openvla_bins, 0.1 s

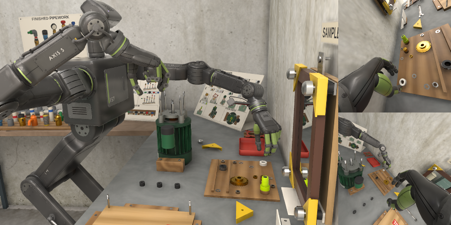R -53 -67 836, 15 87 47, 95 -25 17, 43, tips 15 18 124, 24 75 125, 6 76 126, -10 40 66, -22 40 60. L 339 135 1089, 5 97 25, -30 -23 93, 37, tips 15 -21 125, 24 -73 126, 6 -72 125, -10 -40 66, -21 -39 60. Base. Camera 487, -5 -97 -25

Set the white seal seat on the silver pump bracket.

128 128 128 128 128 128 113 128 128 128 128 128 128 128 128 128 128 128 128 128 128 128 128 130 129 128 128 128 97 128 128 128 128 128 128 128 128 128 128 128 128 128 128 128 128 128 128
